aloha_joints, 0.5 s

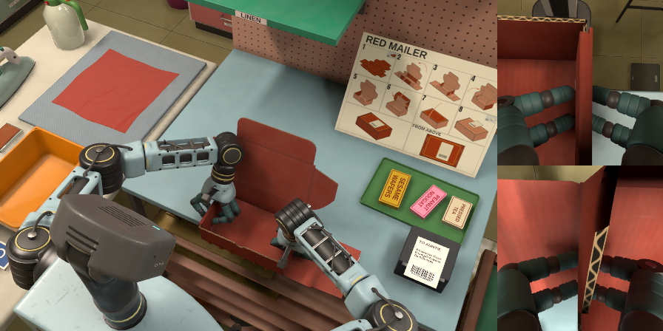R joints 62 37 -79 103 57 -82 -28, 484 -111 827, 20 3 -98, -6 100 2, 0, tips 19 -7 108, 19 7 108, -19 6 108, -19 -8 107. L joints 74 22 -89 68 96 -99 -41, 449 119 838, -45 3 -89, -2 100 5, 11, tips 19 14 109, 19 -13 109, -19 -14 109, -19 13 109. Torso joints 681. Base. Camera -118 -341 2011, 52 31 -79, 48 -88 -3
[1.289, 0.382, -1.557, 1.188, 1.680, -1.736, -0.714, 0.10, 0.019, 0.014, 0.109, 0.019, -0.013, 0.109, -0.019, -0.014, 0.109, -0.019, 0.013, 0.109, 1.079, 0.645, -1.381, 1.792, 0.994, -1.428, -0.497, 0.00, 0.019, -0.007, 0.108, 0.019, 0.007, 0.108, -0.019, 0.006, 0.108, -0.019, -0.008, 0.107, 0.681, 0.000, 0.000, 0.000]

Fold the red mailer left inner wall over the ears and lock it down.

[1.278, 0.372, -1.562, 1.168, 1.670, -1.726, -0.726, 0.09, 0.019, 0.013, 0.109, 0.019, -0.013, 0.109, -0.019, -0.014, 0.108, -0.019, 0.013, 0.110, 1.071, 0.639, -1.387, 1.775, 0.988, -1.417, -0.503, 0.00, 0.019, 0.003, 0.100, 0.019, -0.008, 0.094, -0.019, -0.007, 0.098, -0.019, 0.005, 0.096, 0.681, 0.000, 0.000, 0.000]
